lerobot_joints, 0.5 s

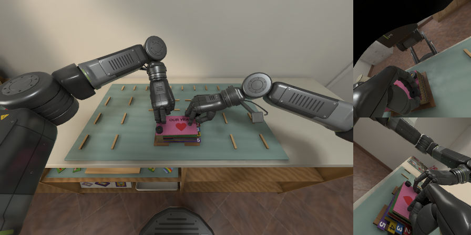R joints 101 51 -86 107 129 -48 -49, 463 -57 77, -1 35 -94, -1 94 35, 0, tips 21 44 80, 17 52 126, 6 43 74, -10 40 66, -22 39 60. L joints 109 17 -89 68 130 -109 -108, 490 62 80, 0 -1 -100, 97 23 0, 19, tips 17 -29 124, 24 -63 125, 6 -63 125, -10 -43 56, -22 -42 51. Torso joints 148. Base. Head 0 36. Camera 190 -1 419, 66 0 -75, 0 -100 0
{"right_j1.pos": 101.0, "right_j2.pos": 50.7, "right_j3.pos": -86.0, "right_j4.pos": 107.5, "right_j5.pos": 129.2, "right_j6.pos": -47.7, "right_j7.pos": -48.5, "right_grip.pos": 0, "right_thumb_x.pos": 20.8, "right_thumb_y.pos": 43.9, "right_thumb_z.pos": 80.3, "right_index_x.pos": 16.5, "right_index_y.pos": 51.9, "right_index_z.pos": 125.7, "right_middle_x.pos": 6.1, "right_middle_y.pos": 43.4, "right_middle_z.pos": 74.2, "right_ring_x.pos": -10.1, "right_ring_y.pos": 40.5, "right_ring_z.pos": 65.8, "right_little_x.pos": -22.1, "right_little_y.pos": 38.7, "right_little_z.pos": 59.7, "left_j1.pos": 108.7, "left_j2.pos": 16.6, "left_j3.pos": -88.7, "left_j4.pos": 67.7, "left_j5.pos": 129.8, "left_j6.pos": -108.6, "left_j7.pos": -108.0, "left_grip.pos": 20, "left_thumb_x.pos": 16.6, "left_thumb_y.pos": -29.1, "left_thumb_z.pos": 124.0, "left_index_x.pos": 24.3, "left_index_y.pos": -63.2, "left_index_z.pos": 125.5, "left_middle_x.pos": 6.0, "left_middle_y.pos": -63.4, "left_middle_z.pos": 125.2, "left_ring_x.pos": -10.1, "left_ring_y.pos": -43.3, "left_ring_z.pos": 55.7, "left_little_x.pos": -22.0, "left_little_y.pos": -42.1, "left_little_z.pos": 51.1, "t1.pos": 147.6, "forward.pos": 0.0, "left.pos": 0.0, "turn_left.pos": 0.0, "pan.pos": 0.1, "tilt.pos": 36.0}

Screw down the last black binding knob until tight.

{"right_j1.pos": 100.9, "right_j2.pos": 50.6, "right_j3.pos": -86.3, "right_j4.pos": 107.6, "right_j5.pos": 128.6, "right_j6.pos": -47.5, "right_j7.pos": -48.4, "right_grip.pos": 0, "right_thumb_x.pos": 20.8, "right_thumb_y.pos": 44.0, "right_thumb_z.pos": 79.8, "right_index_x.pos": 16.5, "right_index_y.pos": 49.7, "right_index_z.pos": 125.2, "right_middle_x.pos": 6.3, "right_middle_y.pos": 43.5, "right_middle_z.pos": 74.8, "right_ring_x.pos": -10.0, "right_ring_y.pos": 40.5, "right_ring_z.pos": 65.8, "right_little_x.pos": -22.1, "right_little_y.pos": 38.7, "right_little_z.pos": 59.6, "left_j1.pos": 110.9, "left_j2.pos": 18.9, "left_j3.pos": -91.8, "left_j4.pos": 69.9, "left_j5.pos": 133.0, "left_j6.pos": -102.7, "left_j7.pos": -101.5, "left_grip.pos": 26, "left_thumb_x.pos": 16.2, "left_thumb_y.pos": -25.7, "left_thumb_z.pos": 124.4, "left_index_x.pos": 24.2, "left_index_y.pos": -65.7, "left_index_z.pos": 125.6, "left_middle_x.pos": 6.0, "left_middle_y.pos": -67.1, "left_middle_z.pos": 125.6, "left_ring_x.pos": -10.3, "left_ring_y.pos": -43.6, "left_ring_z.pos": 55.5, "left_little_x.pos": -21.6, "left_little_y.pos": -42.1, "left_little_z.pos": 51.0, "t1.pos": 146.7, "forward.pos": 0.0, "left.pos": 0.0, "turn_left.pos": 0.0, "pan.pos": 0.1, "tilt.pos": 36.0}
